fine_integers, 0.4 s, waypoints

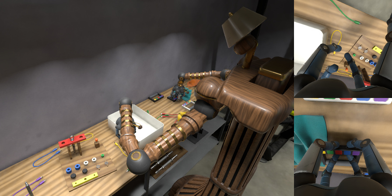R 741 -452 21, 12 -7 -99, 66 75 3, 40, tips 0 -29 179, 30 0 178, 0 30 179, -31 0 179. L 492 457 198, 0 0 -100, -89 45 0, 162, tips 0 147 155, 20 0 178, 0 -34 132, -20 0 179. Base. Camera -285 1081 1170, 58 -61 -54, -70 -72 5
74148,-45191,2114,10629,28115,-334,3955,0,-2920,17901,3038,-32,17817,4,2994,17904,-3133,-9,17860,49237,45726,19803,16494,-26722,-32,16199,0,14740,15530,1970,-31,17849,5,-3419,13227,-2021,-16,17931,0,0,0

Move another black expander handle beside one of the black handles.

74159,-45229,2034,10604,28086,-352,3189,0,-2350,17548,2180,32,17462,-27,1877,17425,-2088,5,17438,49257,45717,19797,16493,-26721,-32,16196,0,14829,15441,1963,-36,17852,8,-3428,13219,-2008,-14,17932,-12,19,3
